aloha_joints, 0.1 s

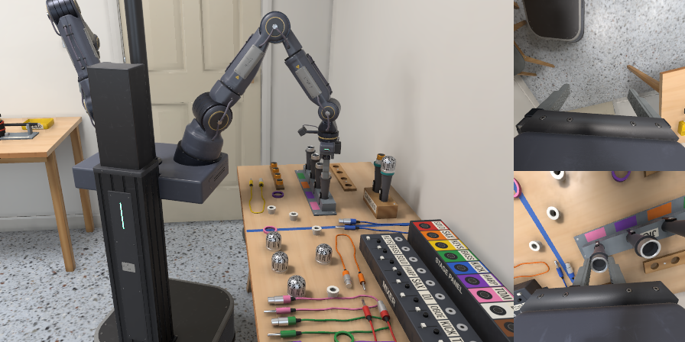R joints 47 21 -37 107 15 36 -6, 139 -579 130, -1 0 -100, 99 10 -1, 31. L joints 24 3 -5 105 -19 63 -22, 337 427 288, 0 0 -100, 0 100 0, 110. Torso joints 537. Base. Camera -1307 -731 734, 89 24 -38, 27 -96 0
[0.423, 0.058, -0.087, 1.830, -0.336, 1.103, -0.379, 1.00, 0.823, 0.364, -0.645, 1.874, 0.257, 0.633, -0.108, 0.28, 0.537, 0.000, 0.000, 0.000]

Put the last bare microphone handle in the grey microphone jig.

[0.423, 0.058, -0.087, 1.830, -0.336, 1.104, -0.379, 1.00, 0.825, 0.366, -0.643, 1.874, 0.259, 0.635, -0.110, 0.45, 0.537, 0.000, 0.000, 0.000]
